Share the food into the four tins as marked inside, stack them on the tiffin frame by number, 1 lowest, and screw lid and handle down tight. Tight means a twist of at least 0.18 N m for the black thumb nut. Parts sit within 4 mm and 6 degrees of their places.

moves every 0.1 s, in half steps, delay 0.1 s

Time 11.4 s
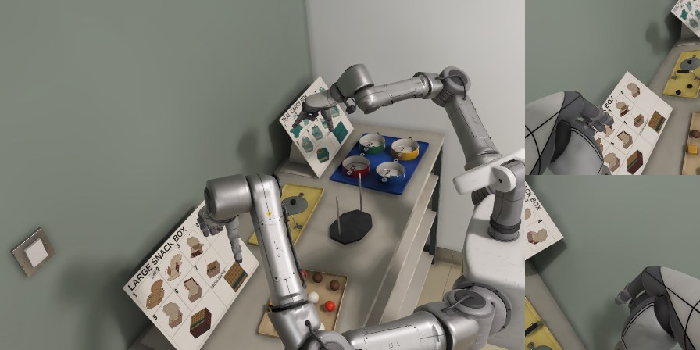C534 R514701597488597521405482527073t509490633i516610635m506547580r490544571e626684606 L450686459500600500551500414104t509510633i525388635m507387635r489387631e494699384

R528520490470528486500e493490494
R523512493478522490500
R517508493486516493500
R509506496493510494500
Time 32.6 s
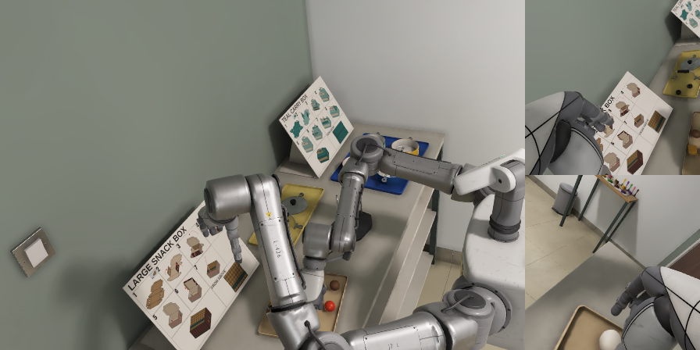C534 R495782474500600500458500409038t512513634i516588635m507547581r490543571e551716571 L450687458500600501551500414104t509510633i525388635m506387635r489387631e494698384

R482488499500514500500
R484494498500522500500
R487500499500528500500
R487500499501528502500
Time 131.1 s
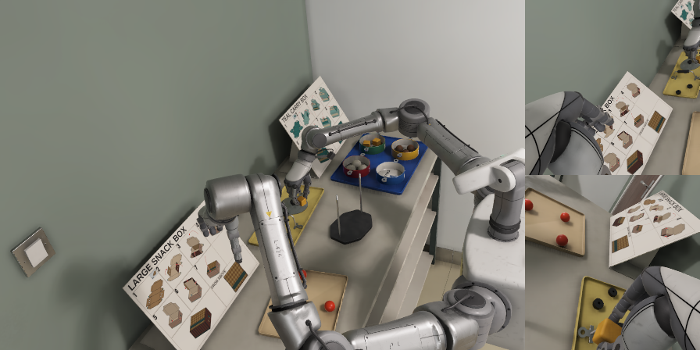C534 R498771602500600500422500438012t515530634i516569635m507547574r489544566e604711612 L450686459500600501551500414104t509510633i525388635m507387635r489387631e494698383

R561500598500524500500t499504499e552502515
R562500596500524500500t499504499e551504513
R564500595500524500500t499503499e548504510
R566500594502524499500t499503499e547504508
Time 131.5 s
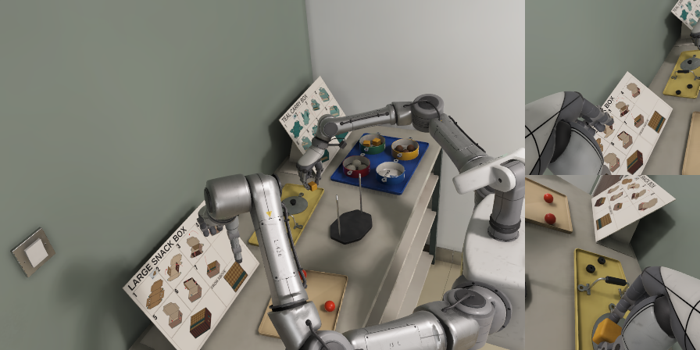C534 R509772620500600500413500451012t515531634i516569635m507547574r489544566e613711614 L450686459500600501551500414104t509510633i525388635m507387635r489387631e494698383

R568500591502522499500t499503499e542506508
R570500590500522500500t499504500e541502504
R570500590500524500500t499504500e536502504
R572500589502524499500t499504499e534502503
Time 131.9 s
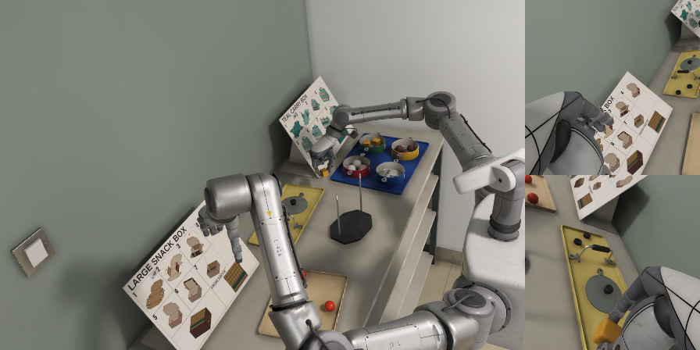C534 R522772640500600500406500466012t515530634i516569635m507547574r489544566e624711616 L450686459500600500551500414104t509510633i525388635m506387635r489387631e494698384

R575500586502522499500t499504499
R577500585500522500500t499504499
R578500582500522500500t499504499
R580502581502522499500t498504499
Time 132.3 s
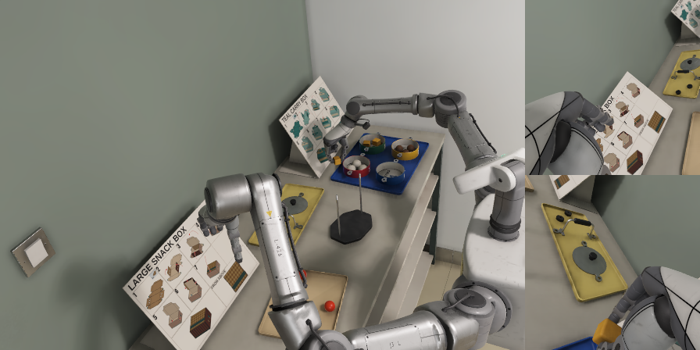C534 R537773659500600500402500482012t515530634i516569635m507547574r489544566e633712616 L450686459500600500551500414104t509510633i525388635m506387635r489387631e494698384

R581500579502522499500t498504499e518504501
R581498579500522500500t498504499e511504500
R585498577502520499500t498504499e508510503
R586502575502518499500t498504499e503514503
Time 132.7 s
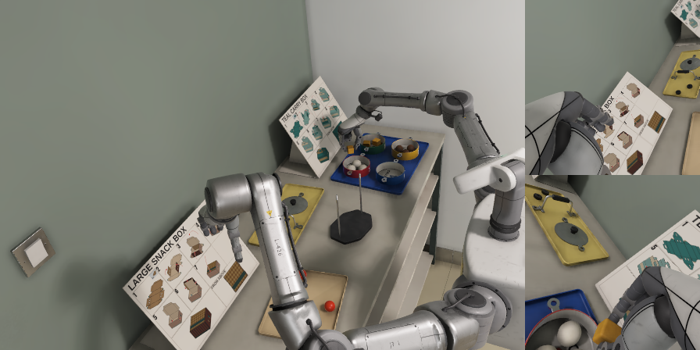C534 R554773676499600500400499498012t515531634i516569635m507547574r489544566e638713616 L450686459500600500551500414104t509510633i525388635m507387635r489387631e494698384

R587504572502518499500t498504499e497514503
R585510568500518500500t498504499e486516504
R578516563500516500500t498504499e476524506
R558522545502512499500t498504499
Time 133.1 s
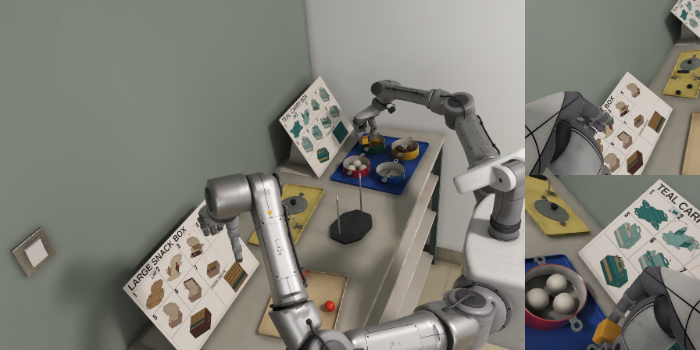C534 R574775694499600500401499513012t515531634i516569635m507547574r489544566e638717617 L450686459500600500551500414104t509510633i525388635m507387635r489387631e494698384

R536524528501508497500t498504499
R515514511t498504499
R504504500t498504499
Rt498504499
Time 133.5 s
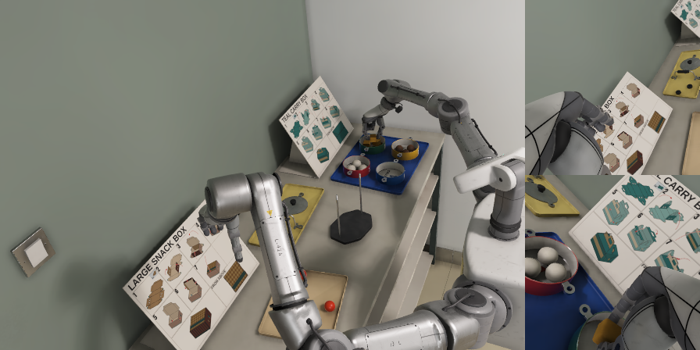C534 R580780700500600500401500517011t515531634i516569635m507547574r489544566e636720618 L450686459500600500551500414104t509510633i525388635m507387635r489387631e494698383

Rt498504499
Rt498504499
Rt498504499
R500496496t498504499
R499494492t498504499
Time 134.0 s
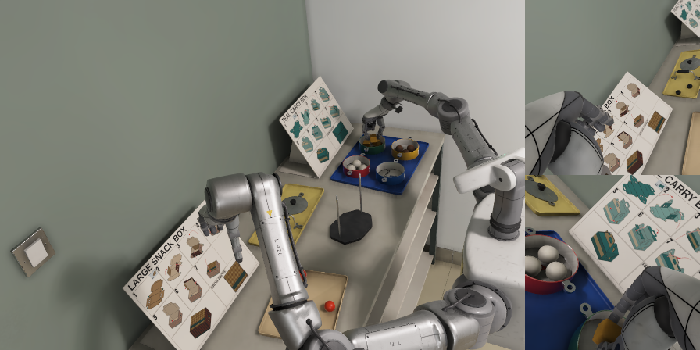C534 R581780700500600500401500517011t515531634i516569635m507547574r489544566e636720618 L450686459500600500551500414104t509510633i525388635m507387635r489387631e494698384

Rt498504499
R500496496t498504499
Rt498504499
Rt498504499
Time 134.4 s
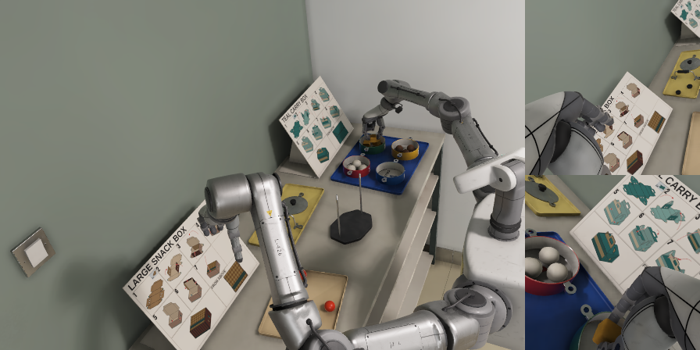C534 R580780699500600500401500517011t515531634i516569635m507547574r489544566e636719618 L450686459500600500551500414104t509510633i525388635m507387635r489387631e494698384

R499502498t498504499
R498516501501498502500t498504499
R496532502501496502500t498504499
R498544501500496500500t498504499
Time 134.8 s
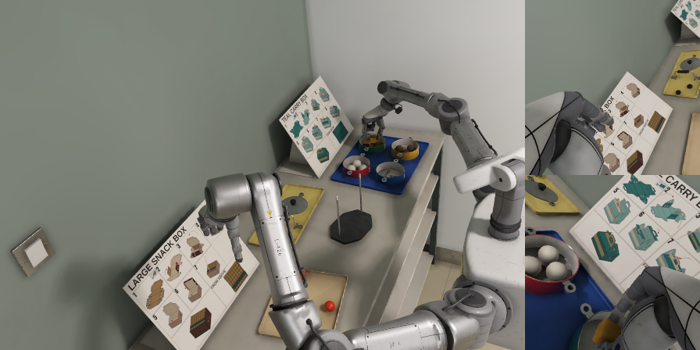C534 R580782700499600500401499516011t515531634i516569635m507547574r489544566e634722618 L450686459500600500551500414104t509510633i525388635m506387635r489387631e494698384

R501546497t498504499
R500536496t498504499
R500522496t498504499
Rt498504499
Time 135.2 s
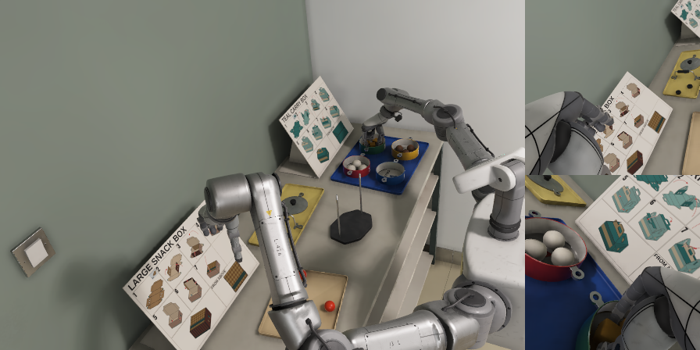C534 R580791700500600500401500515011t515531634i516569635m507547574r489544566e632727619 L450686459500600500551500414104t509510633i525388635m507387635r489387631e494698383

Rt498504499
Rt498503499
Rt498503499
Rt499502500i501498500
Rt500501500i500499500
R501494497t500499500i500501500
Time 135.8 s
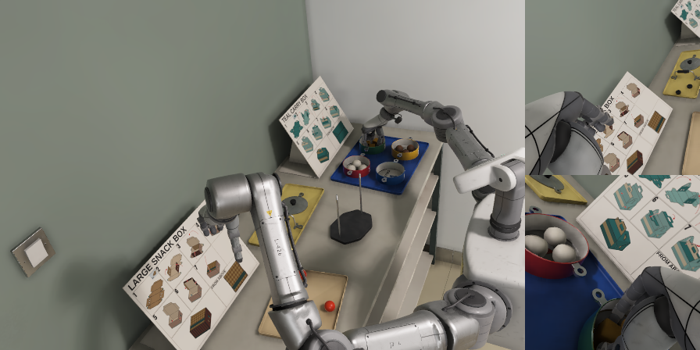C534 R580792700500600500401500515012t515530634i517569635m507547574r489544566e632727619 L450686459500600500551500414104t509510633i525388635m506387635r489387631e494698383

hold
R500490496t500499500i500501500
R502480495t500499500i500502500
R502462495t500496500i500504500
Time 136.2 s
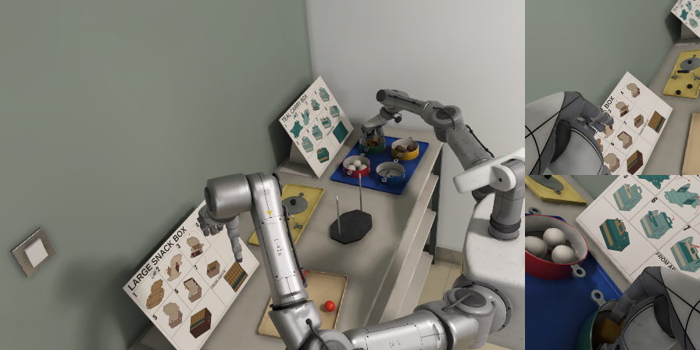C534 R580790701500600500401500515015t515528634i517571635m507547574r489544566e632726619 L450686459500600500551500414104t509510633i525388635m506387635r489387631e494698384

R502444495t499493500i500508500m500500502r500499502
R498430490t498490500i499511500r500499504
R490422476500502500500t499491500i500510500m500500502r500499504e528450490
R477422455500504500500t499494500i500507500m500500504r500500503
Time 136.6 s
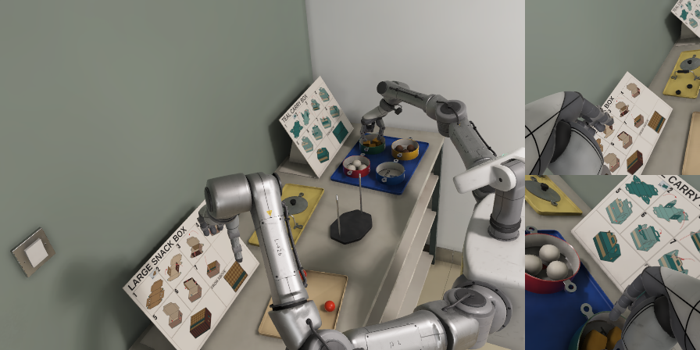C534 R579778699500600500401500515030t513519634i516582635m507547576r489543569e636719618 L450686459500600500551500414104t509510633i525388635m506387635r489387631e494698384

R466428430500508500500m500500504r500500502
R456442410500510500500
R449456400500510500500
R446464397498510501500
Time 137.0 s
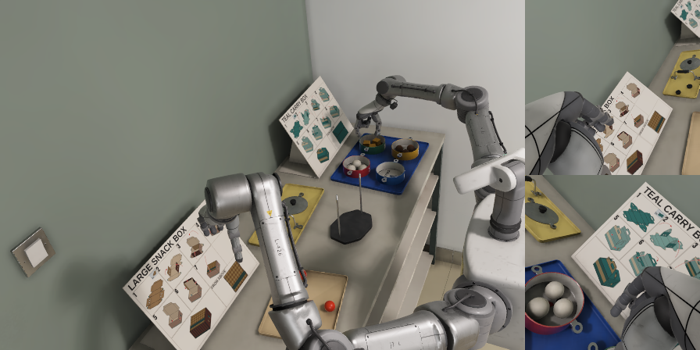C534 R572766685501600501402500521034t513516634i516586635m507547580r489543571e649710615 L450686459500600500551500414104t509510633i525388635m506387635r489387631e494698384

R444468398499512503500
R446472397499512503500e525480487
R445472395498512501500
R445470395498512501500
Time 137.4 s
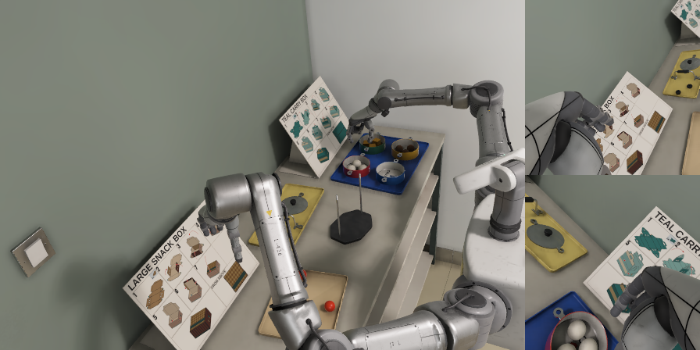C534 R560760664500600501404500529034t513516634i516586635m507547580r489543571e659705611 L450686459500600500551500414104t509510633i525388635m507387635r489387631e494698384

R446472397498512501500
R447472399498514501500
R447474399500514500500
R447472399500514500500
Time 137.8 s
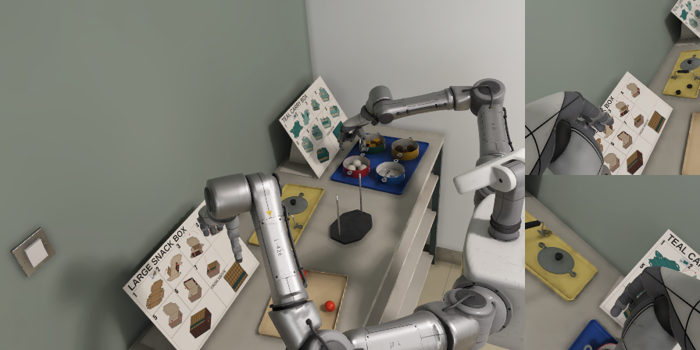C534 R549755643500600500408500539034t513516634i516586635m507547580r489543571e659703610 L450686459500600500551500414104t509510633i525388635m507387635r489387631e494698384

R446472397498514501500e457482505
R447472399498514501500
R447472399498512501500
R447472399500514500500
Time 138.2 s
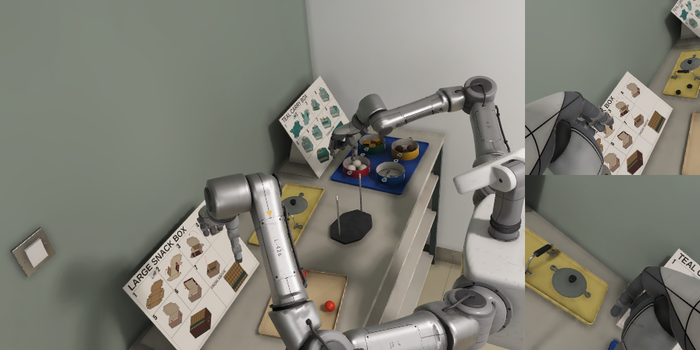C534 R537749622500600501412500548034t513516634i516586635m507547580r489543571e651700611 L450686459500600500551500414104t509510633i525388635m507387635r489387631e494698384

R447470399500514500500
R447472399500514500500
R447470399498514501500e412470491
R447472399498514501500
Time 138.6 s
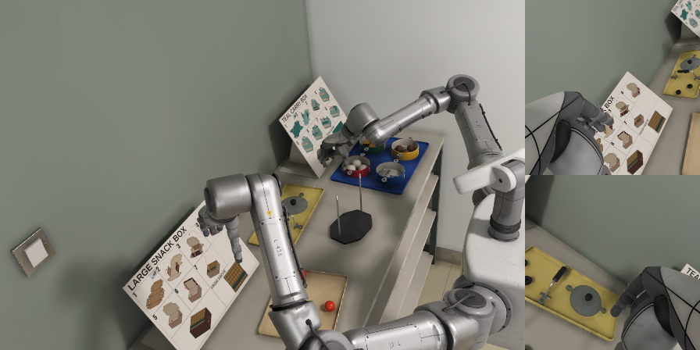C534 R525743598500600500418500558034t513516634i516586635m507547580r489543571e632695611 L450686459500600500551500414104t509510633i525388635m507387635r489387631e494698384

R447472399500512500500
R447480399500512500500
R447490399500514500500e394470464
R447506401500514500500
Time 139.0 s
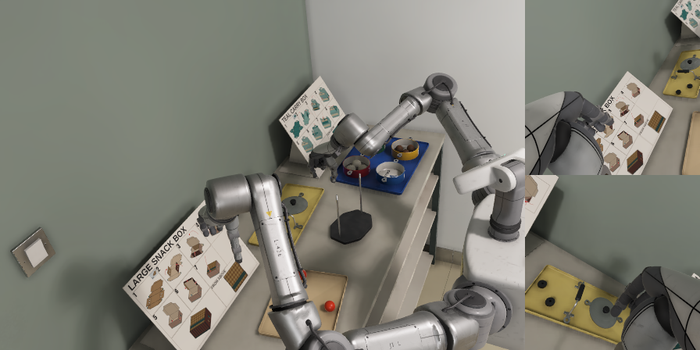C534 R513739577500600500424500565034t513516634i516586635m507547580r489543571e611688605 L450687459500600500551500414104t509510633i525388635m506387635r489387631e494698384

R448526402500512500500
R452548407498512501500
R455562415498512501500e399514456
R459570422500512500500e403520454
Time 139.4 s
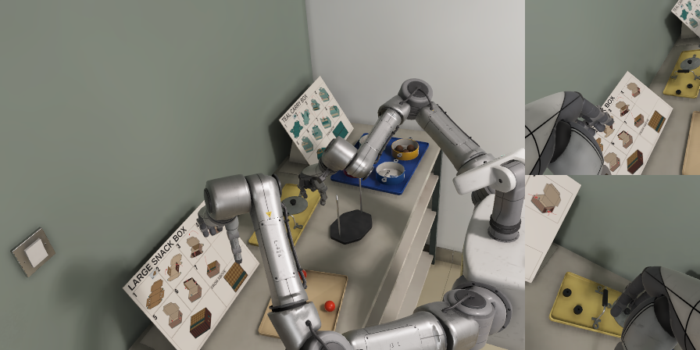C534 R502748557500600500431500572034t513516634i516586635m507547580r489543571e590688596 L450687458500600500551500414104t509510633i525388635m506387635r489387631e494698384

R461574423500512500500e404528452
R461576423500512500500e407536448
R461576423501510502500e411540444
R463576427501510502500e415548442
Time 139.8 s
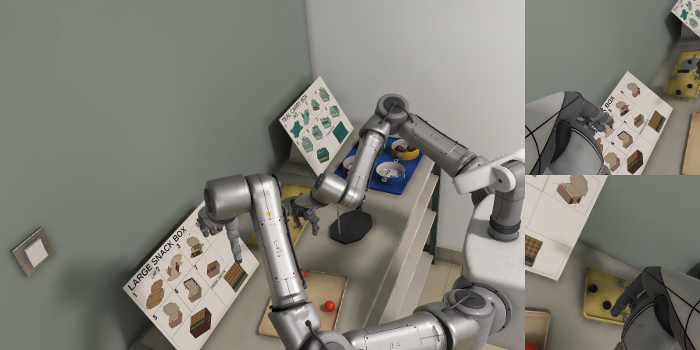C534 R494764541501600501437500578034t513516634i516586635m507547580r489543571e570694585 L450687458500600501551500414104t509510633i525388635m507387635r489387631e494698384

R467578431499510503500e424550443
R472576443498508501500
R482562462
R491540480501502502500
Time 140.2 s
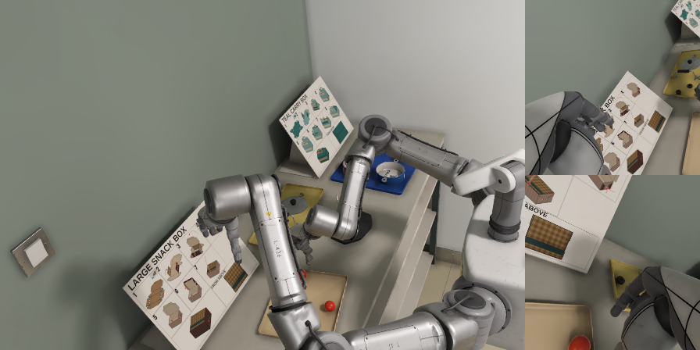C534 R488778530501600500442500581034t513516634i516586635m507547580r489543571e559701576 L450687458500600501551500414104t509510633i525388635m506387635r489387631e494698384

R499518492499502503500
hold
hold
hold
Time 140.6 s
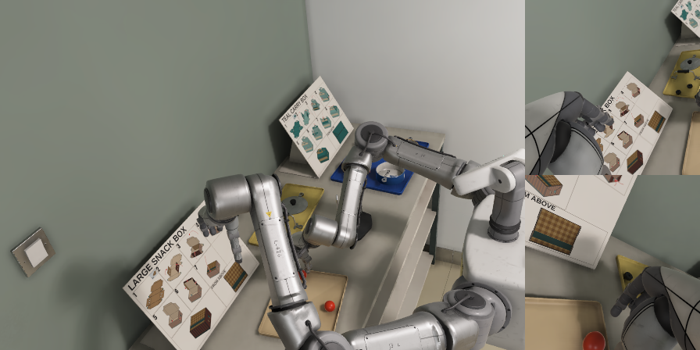C534 R487782528500600500443500582034t513516634i516586635m507547580r489543571e556706574 L450687458500600501551500414104t509510633i525388635m507387635r489387631e494698384

hold
hold
R504498505
hold
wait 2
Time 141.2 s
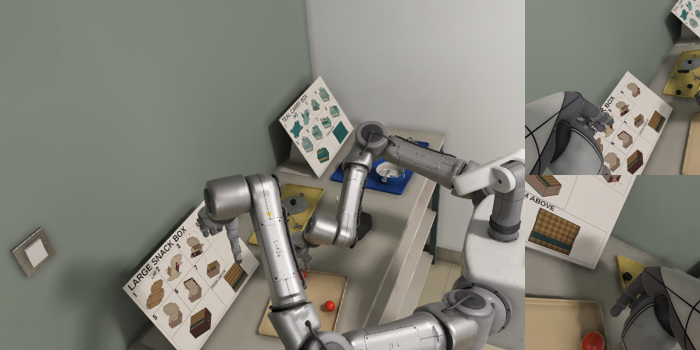C534 R487782528500600500443500582034t513516634i516586635m507547580r489543571e556706574 L450687458500600501551500414104t509510633i525388635m507387635r489387631e494698384

R503502501t500501500
R504520500t501505500i500496500
R504540500t501508500i500493500
R504548500t502510500i500490500
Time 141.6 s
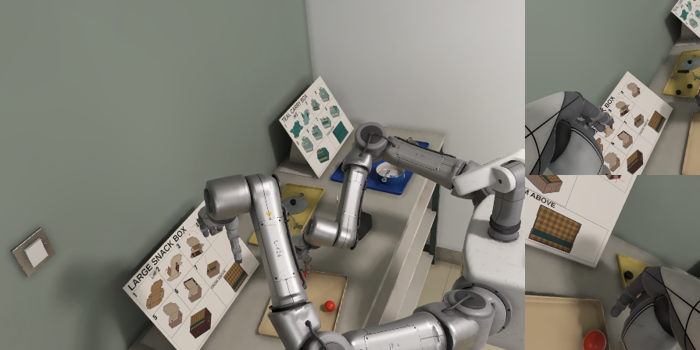C534 R487786528500600500443500582028t514520634i516582635m507547580r489543571e555708574 L450687458500600501551500414104t509510633i525388635m506387635r489387631e494698384

R503544501t502510500i500489500e490526496
R503524501t502509500i500489500
R504508500t500501499i500497499
Rt500502499i500497499m500500497r500501497
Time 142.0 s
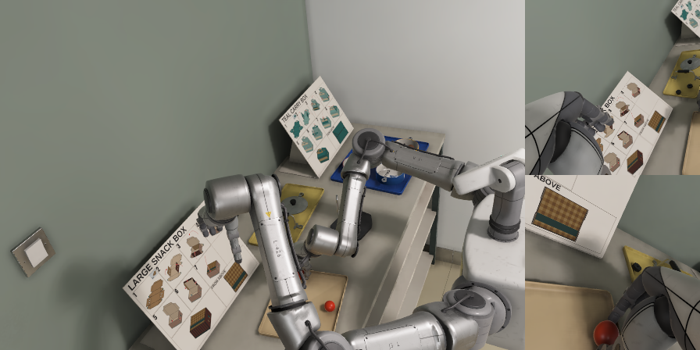C534 R487792528500600500443500582015t515529634i516573636m507547580r489543571e554711574 L450687458500600501551500414104t509510633i525388635m506387635r489387631e494698384

Rt500504499i500495499r500500497
Rm500500496r500500497
Rm500500497r500501497
R502486499i501496499m500500497
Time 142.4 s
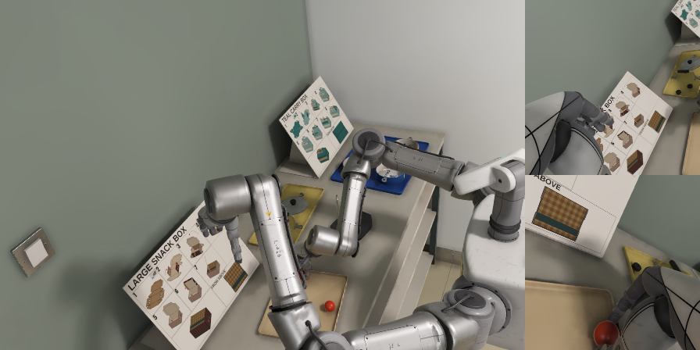C534 R487792528500600500443500582015t515529634i516572635m507547576r489544568e554711574 L450687458500600501551500414104t509510633i525388635m507387635r489387631e494698384

R503464501
R505436511500498500500t500505499
R510412528500494500500
R515404550500488500500e551444539
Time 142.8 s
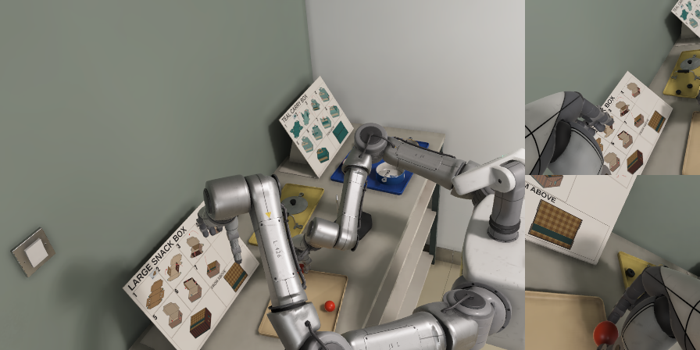C534 R488781531500600500441500581015t515529634i517572635m507547574r489545566e558705577 L450687458500600501551500414104t509510633i525388635m506387635r489387631e494698384

R521412569500484500500e566448553
R523422581500484500500e575458560
R526428587500482500500
R530434592500482500500
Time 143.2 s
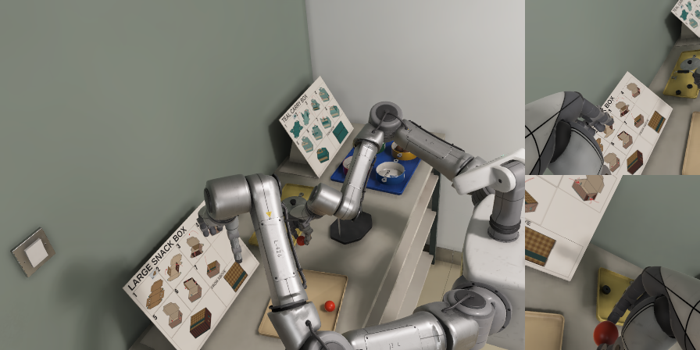C534 R491766544500600500433500574015t515529634i517572635m507547574r489545566e569697585 L450687458500600501551500414104t509510633i525388635m507387635r489387631e494698384

R532434593500482500500
R537438593500482500500
R541442591500480500500e593486546
R546452594500480500500e598492543
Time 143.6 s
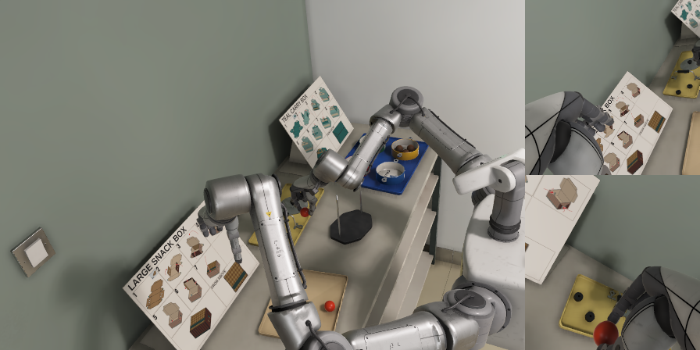C534 R499751566500600500422500563015t515529634i517572635m507547574r489545566e594692601 L450687458500600501551500414104t509510633i525388635m506387635r489387631e494698384

R553462595500480500500e600502541
R558478597500480500500e601512538
R563488597500480500500e601516534
R568498595500480500500e600520527
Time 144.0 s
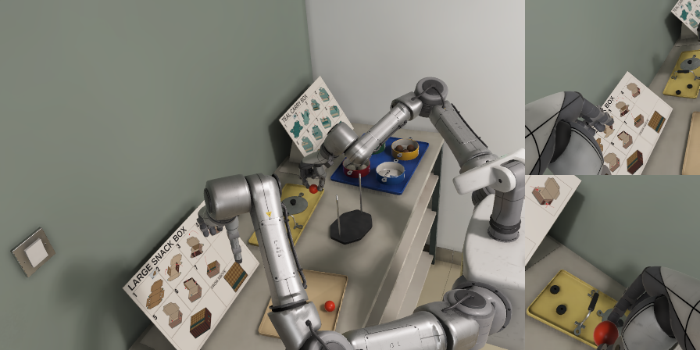C534 R510746586500600500414500551015t515529634i517572635m507547574r489545566e616693609 L450686458500600501551500414104t509510633i525388635m506387635r489387631e494698384

R571500592500478500500e602520520
R576502587500478500500e599518513
R579502584500480500500e596516505
R583508580500480500500
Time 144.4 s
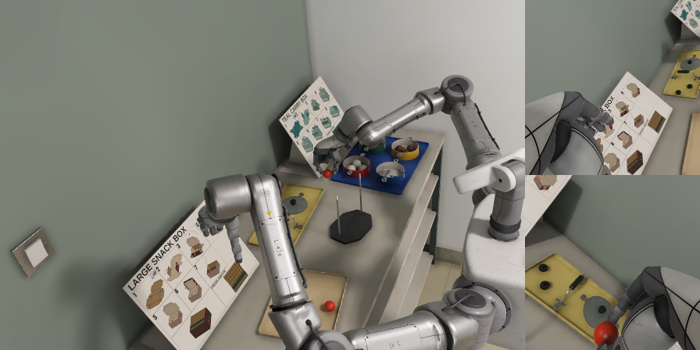C534 R525747605499600500407499537015t515529634i517572635m507547574r489545566e638697612 L450686459500600501551500414104t509510633i525388635m507387635r489387631e494698384

R586518575499478498500
R586526570501478497500
R587536563502480499500
R588542559500480500500
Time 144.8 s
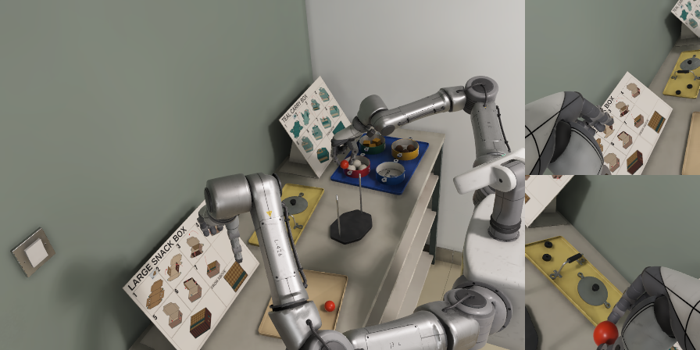C534 R540751618500600500403500523015t515529634i517572635m507547574r489545566e652700611 L450686459500600501551500414104t509510633i525388635m506387635r489387631e494698384

R590544555500480500500
R591544551500480500500
R594546547500480500500
R594546543499482498500
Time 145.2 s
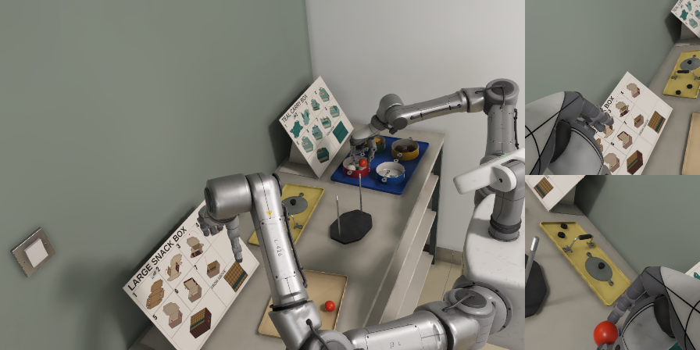C534 R559761630499600500400499509015t515529634i517572635m507547574r489545566e668703607 L450686459500600501551500414104t509510633i525388635m506387635r489387631e494698384

R597546540501482497500
R595546536502482499500
R590550534500484500500
R574550527499488498500
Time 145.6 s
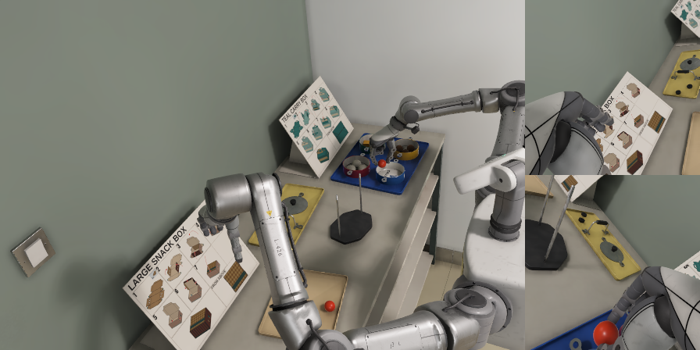C534 R579771638499600500400499497015t515529634i517572635m507547574r489545566e679704602 L450686459500600500551500414104t509510633i525388635m507387635r489387631e494698384

R548544517501492497500
R527530508
R509512501500498500500
hold
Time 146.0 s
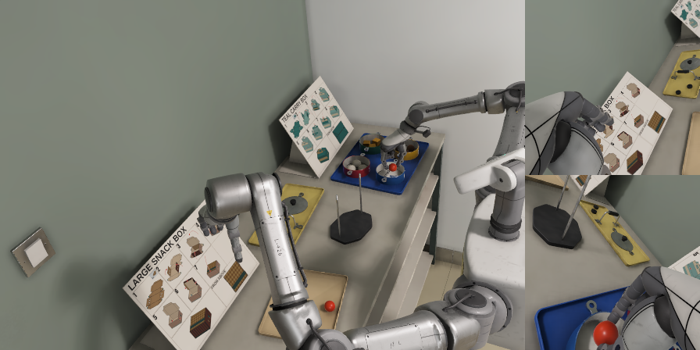C534 R588780642500600500400500492015t515529634i517572635m507547574r489545566e682705600 L450686459500600500551500414104t509510633i525388635m507387635r489387631e494698384

R501498497
hold
R501506497
R499520498
R499534498
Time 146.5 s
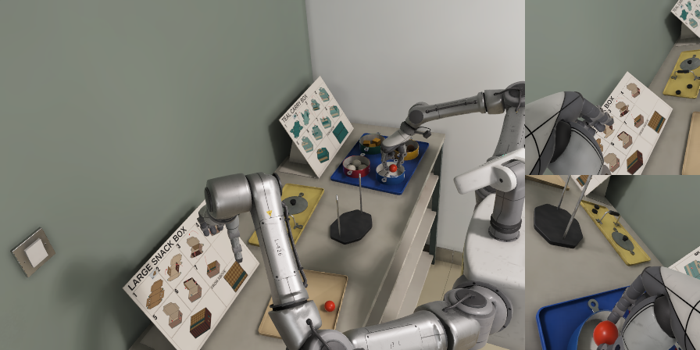C534 R588782642500600500400500491015t515529634i517572635m507547574r489545566e682705601 L450686459500600500551500414104t509510633i525388635m506387635r489387631e494698384

R499542498
R501540497
R501532497502500499500
R502518499
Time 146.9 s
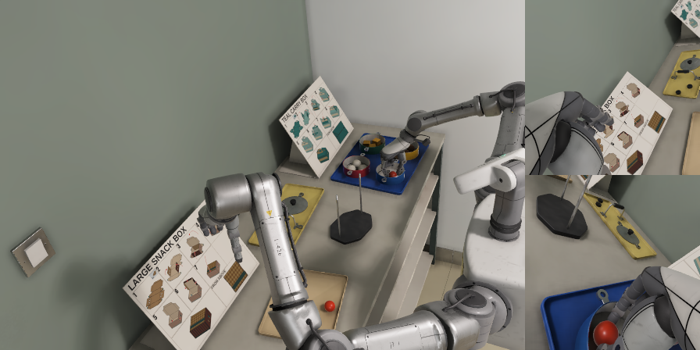C534 R588790642500600500400500491015t515529634i517572635m507547574r489545566e679706602 L450686459500600500551500414104t509510633i525388635m506387635r489387631e494698384

hold
hold
R501498497
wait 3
R498498496
hold
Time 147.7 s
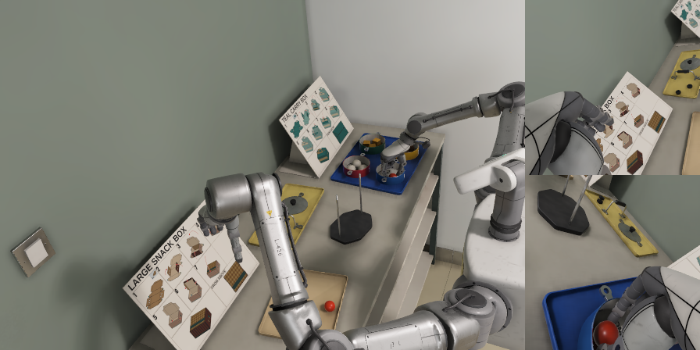C534 R588791642500600500400500491015t515529634i517572635m507547574r489545566e679706602 L450686459500600500551500414104t509510633i525388635m506387635r489387631e494698384

hold
R501500497
hold
R501498497t500503500i500497500
Rt500501500i500499500
R501496497t500499500i500501500
hold
R501494497t500499500i500501500
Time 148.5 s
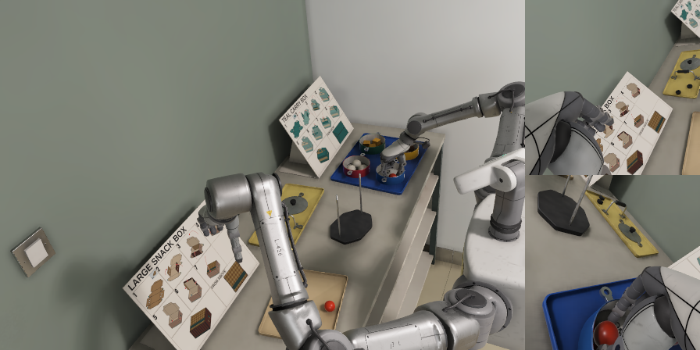C534 R588791642500600500400500491017t515528634i517573635m507547574r489545566e679706602 L450686459500600500551500414104t509510633i525388635m507387635r489387631e494698384

R502484499t500499500i500501500
R502470499t499497500i500503500
R501452497t499493500i500507500m500500502r500499502
R498436496t499490500i500510500m500499503r500499503
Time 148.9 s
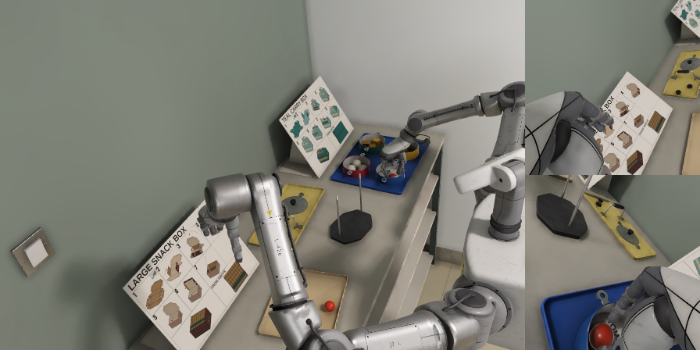C534 R588786642500600500400500491021t514524634i517577635m507547574r489545566e681705601 L450686459500600500551500414104t509510633i525388635m506387635r489387631e494698384

R492420486500496500500t499492500i500508500m500500505r500499504
R487412473500490500500t499495500i500505500
R477410455498486501500m500501503r500500502e506502498
R468412440498482501500
